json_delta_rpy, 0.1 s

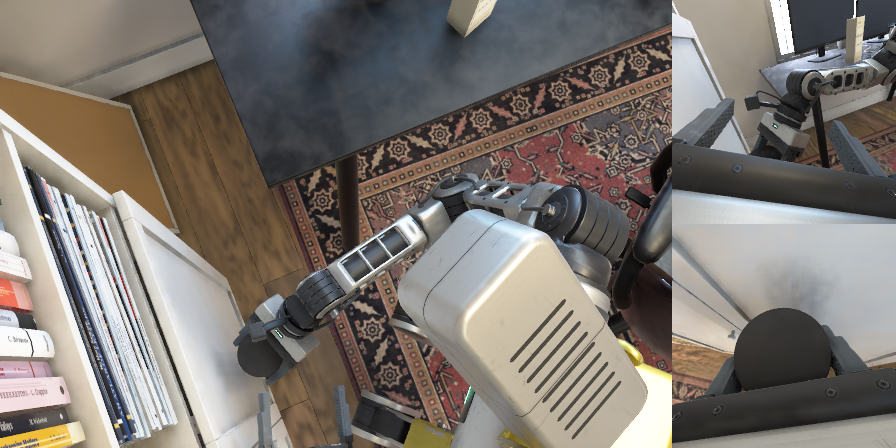R 405 93 726, 32 64 -70, 89 -45 0, 78. L 303 114 892, 47 -88 -7, -82 -40 -41, 110. Camera 281 57 1958, 7 -19 -98, -93 -37 1

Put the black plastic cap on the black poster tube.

{"right": {"position": {"x": 0.3, "y": -0.1, "z": -11.4}, "rotation": {"roll": -0.2, "pitch": -0.1, "yaw": 0.0}, "grip": 0.61}}
